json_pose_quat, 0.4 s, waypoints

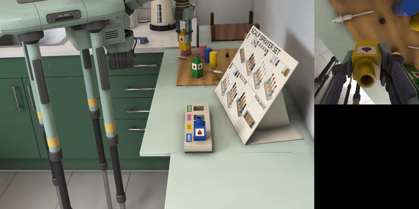R 554 34 1038, 1 0 -100, 49 -87 0, 35. Base. Camera -245 -1577 1585, 33 83 -44, 91 -40 -7
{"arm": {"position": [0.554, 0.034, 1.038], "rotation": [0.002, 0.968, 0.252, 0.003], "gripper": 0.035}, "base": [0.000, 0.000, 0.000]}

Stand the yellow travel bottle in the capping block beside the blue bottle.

{"arm": {"position": [0.540, -0.033, 1.083], "rotation": [0.001, 0.960, 0.280, 0.001], "gripper": 0.000}}
